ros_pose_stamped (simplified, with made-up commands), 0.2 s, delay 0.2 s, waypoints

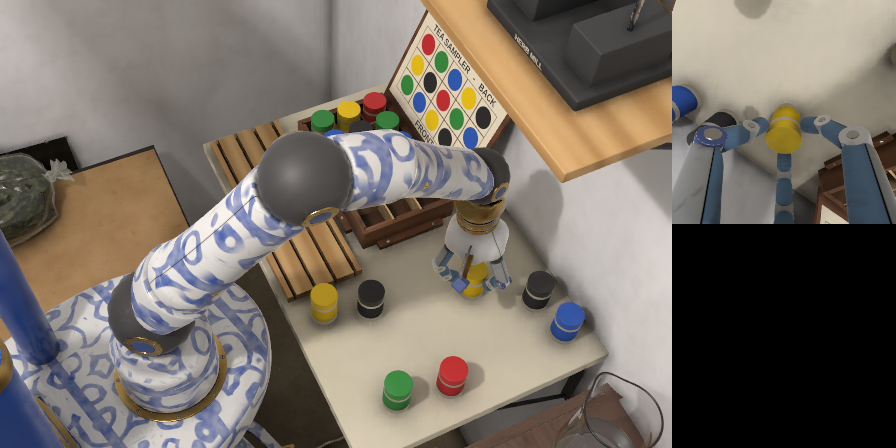R 511 -182 920, 11 -4 -99, 4 100 -4, 43, tips 0 -29 146, 26 15 146, -26 15 146. Base. Camera -131 -556 2054, 39 42 -82, 74 -67 1
pose: {position: {x: 0.5112, y: -0.1821, z: 0.9201}, orientation: {x: 0.019, y: 0.998, z: -0.019, w: 0.055}}
gripper: {position: 0.0427}
thumb: {thumb_x: 0.0000, thumb_y: -0.0288, thumb_z: 0.1462}
index: {index_x: 0.0256, index_y: 0.0147, index_z: 0.1460}
middle: {middle_x: -0.0255, middle_y: 0.0150, middle_z: 0.1461}
base: {forward: 0.0000, left: 0.0000, turn_left: 0.000}

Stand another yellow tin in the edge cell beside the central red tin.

pose: {position: {x: 0.5115, y: -0.1820, z: 0.9193}, orientation: {x: 0.019, y: 0.998, z: -0.016, w: 0.060}}
gripper: {position: 0.0361}
thumb: {thumb_x: 0.0000, thumb_y: -0.0278, thumb_z: 0.1463}
index: {index_x: 0.0211, index_y: 0.0117, index_z: 0.1461}
middle: {middle_x: -0.0242, middle_y: 0.0132, middle_z: 0.1462}
base: {forward: 0.0001, left: 0.0001, turn_left: 0.000}
